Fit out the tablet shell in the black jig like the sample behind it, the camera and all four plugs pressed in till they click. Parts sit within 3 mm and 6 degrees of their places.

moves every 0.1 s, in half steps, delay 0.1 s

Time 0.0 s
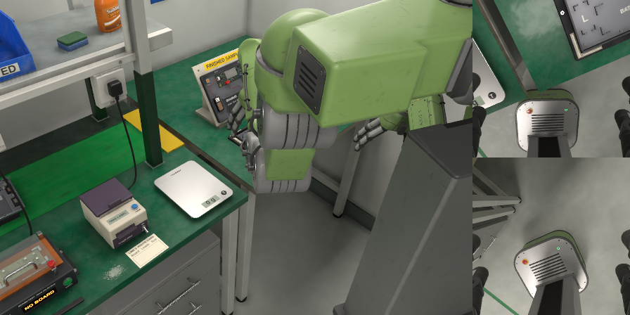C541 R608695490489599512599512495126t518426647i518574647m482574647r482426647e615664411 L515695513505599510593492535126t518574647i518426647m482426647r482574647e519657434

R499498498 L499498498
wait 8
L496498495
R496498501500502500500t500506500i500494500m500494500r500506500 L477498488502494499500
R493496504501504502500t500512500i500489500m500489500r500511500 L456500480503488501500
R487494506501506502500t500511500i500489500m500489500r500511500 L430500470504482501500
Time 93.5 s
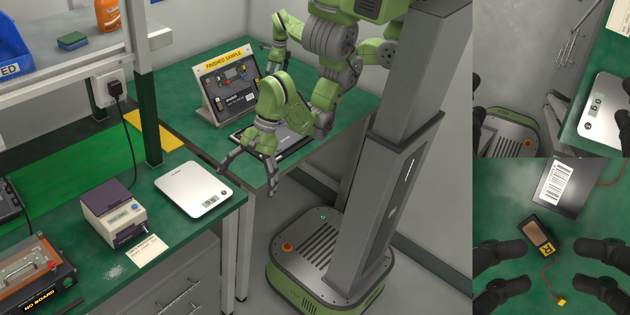C541 R543733652500600500551500586037t518474631i518526631m482527631r482474631e602677603 L509695452475593472410489542126t518574647i518426647m482426647r482574647e562690512

R499498498500558500500
R501498497500558500500
R501500497501558502500
R499500496501558502500
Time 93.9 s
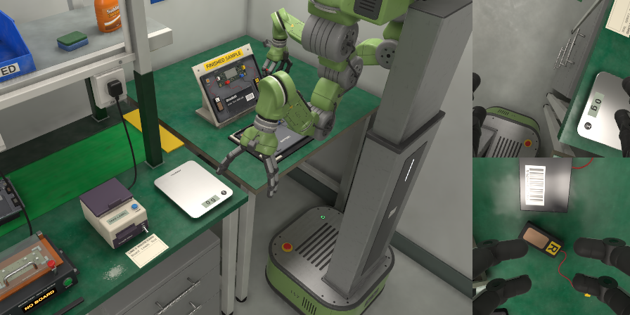C541 R543733652500600500582499558037t518474631i518526631m482527631r482474631e602678603 L509695452475593472410489542126t518574647i518426647m482426647r482574647e562690512

R499500496498560501500
R499500498498560501500
R501502497500558500500
R499502498500558500500
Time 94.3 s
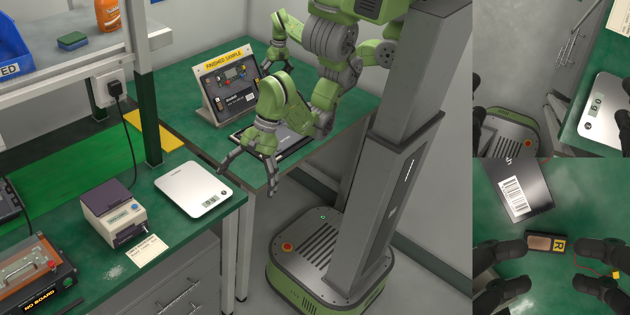C541 R542733651500600500597500522037t518474631i518526631m482527631r482474631e602680603 L509695452475593472410489542126t518574647i518426647m482426647r482574647e562690512

R499502496500558500500
R499500496500560500500
R501502496500560500500
R499500498500558500500
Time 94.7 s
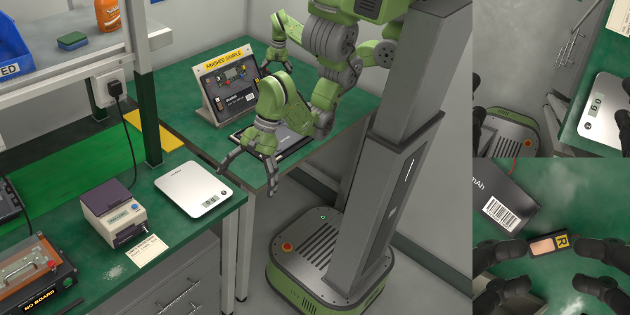C541 R542734651500600500596500473037t518474631i518526631m482527631r482474631e602682603 L509695452475593472410489542126t518574647i518426647m482426647r482574647e562690512

R501502497500558500500
R499500498500560500500
R499502496500558500500
R499502496500558500500
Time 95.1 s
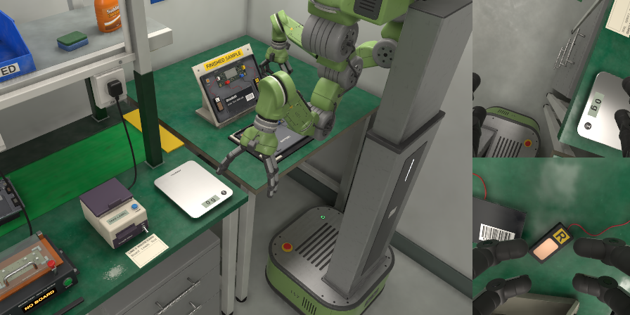C541 R542734650500600500576500435037t518474631i518526631m482527631r482474631e601684603 L509695452475593472410489542126t518574647i518426647m482426647r482574647e562690512

R501502497500558500500
R499500498500560500500
R499500496500558500500
R499502496500552500500
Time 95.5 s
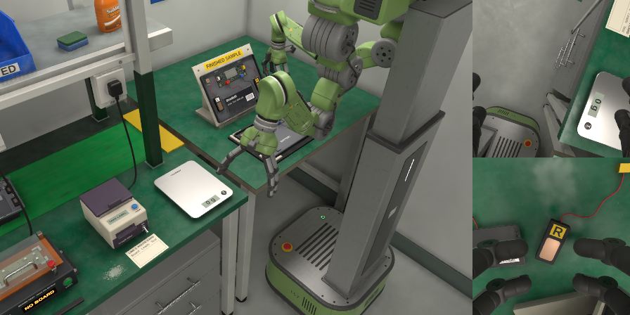C541 R541735650500600500546500411037t518474631i518526631m482527631r482474631e601685603 L509695452475593472410489542126t518574647i518426647m482426647r482574647e562690512

R501502497498540501500
R502500499498528501500
R502498499500518500500
R502498499500512500500
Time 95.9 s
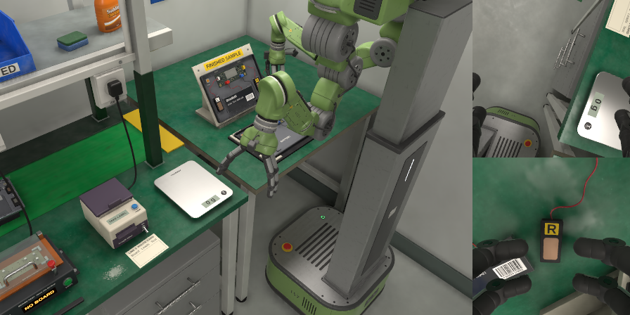C541 R541735649500600499515499401037t518474631i518526631m482527631r482474631e601686603 L509695452475593472410489542126t518574647i518426647m482426647r482574647e562690512

hold
hold
hold
hold
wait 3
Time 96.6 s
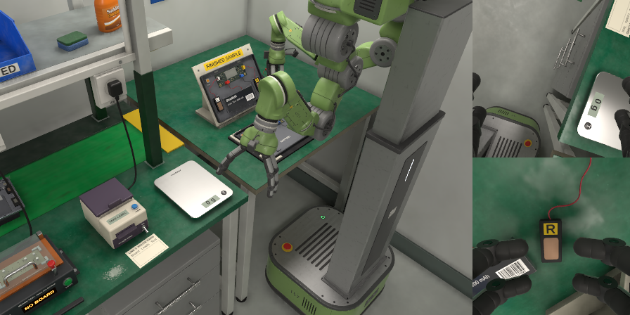C541 R541735649500600499512499401037t518474631i518526631m482527631r482474631e601686603 L509695452475593472410489542126t518574647i518426647m482426647r482574647e562690512

R502520499
R500540500502500499500
R500542500
R500534500
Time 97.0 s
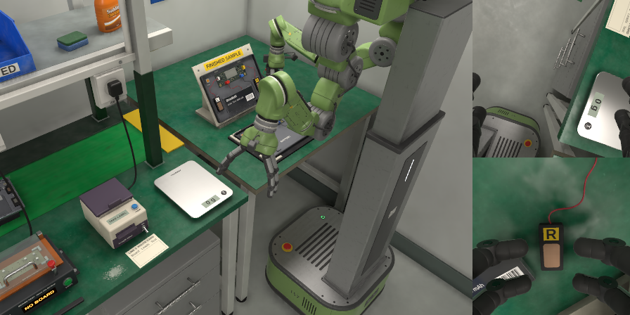C541 R541742650501600500512500401037t518474631i518526631m482527631r482474631e601688603 L509695452475593472410489542126t518574647i518426647m482426647r482574647e562690512

R502528499
R502522499
hold
R502502499
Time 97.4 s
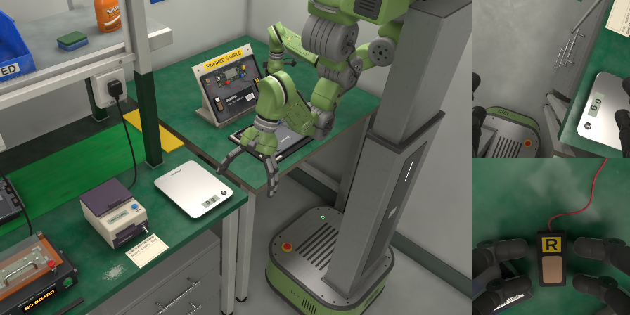C541 R541746650500600500512500401037t518474631i518526631m482527631r482474630e601689603 L509695452475593472410489542126t518574647i518426647m482426647r482574647e562690512

Rt500500499m500499499
hold
Rt500502500i500497500m500497500r500503501
Rt500508500i500491500m500492500r500508500
Rt500511500i500488500m500489500r500512500
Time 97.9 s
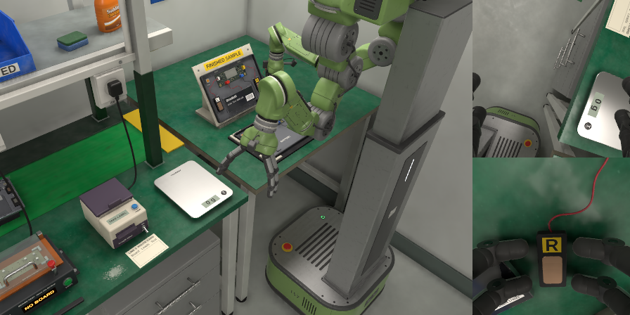C541 R541746650500600500512500401031t518477631i518523631m482523631r482477631e602689602 L509695452475593472410489542126t518574647i518426647m482426647r482574647e562690512

Rt500500499i500498499m500498499r500502499
Rt500500498i500496497m500496497r500503497
Rr500502498
Rt500503499i500495498m500495498r500504498
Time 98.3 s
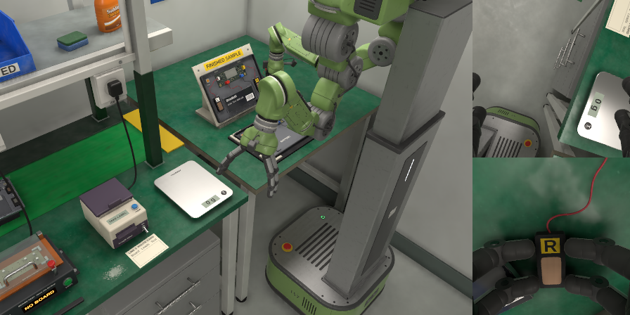C541 R541746650500600500512500401021t518480629i518518629m482518629r482481629e602689602 L509695452475593472410489542126t518574647i518426647m482426647r482574647e562690512

Rt500503500i500495499m500495499r500506499
R502496499t500504499i500494498m500494498r500507498
R502490499i500493497m500493497
R502480499t500505498r500508496
